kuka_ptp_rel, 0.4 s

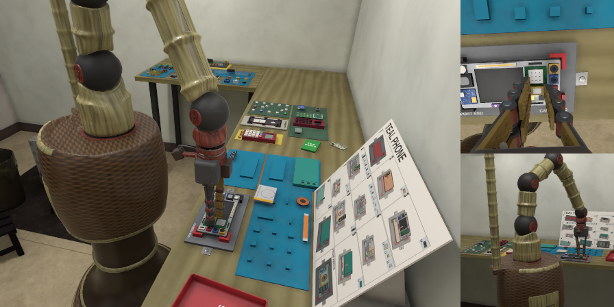R joints 71 7 41 101 1 30 -29, 187 -452 46, 1 -1 -100, -67 -74 0, 19. Torso joints 209. Camera -65 -991 577, 42 75 -51, 88 -48 2

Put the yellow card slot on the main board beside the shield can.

PTP_REL {A1 0.19, A2 0.26, A3 0.25, A4 -0.04, A5 0.69, A6 -0.62, A7 -0.80}
GRIP(15.0)
